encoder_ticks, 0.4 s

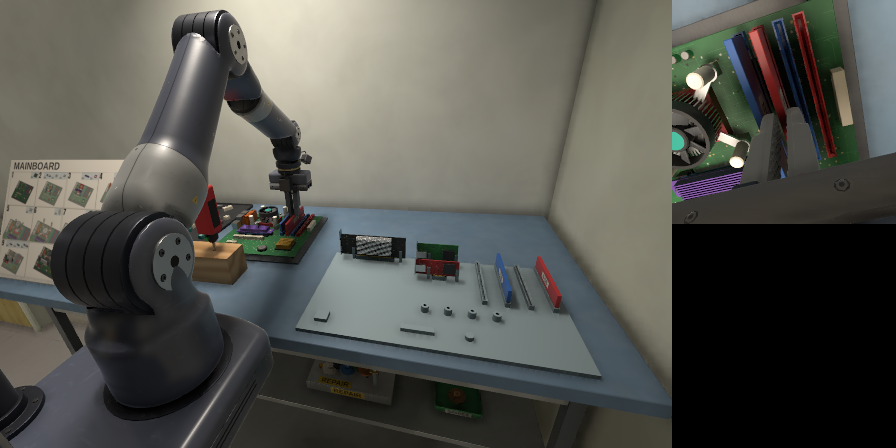R joints -4 55 64 2 61 2, 621 49 67, 1 2 -100, 2 -100 -2, 8. Torso joints 539. Base. Camera -183 -334 424, 86 28 -42, 27 -96 -7
1998,2670,2777,2066,2738,2074,8,539,0,0,2048

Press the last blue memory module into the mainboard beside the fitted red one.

1998,2664,2772,2066,2750,2074,9,539,0,0,2048
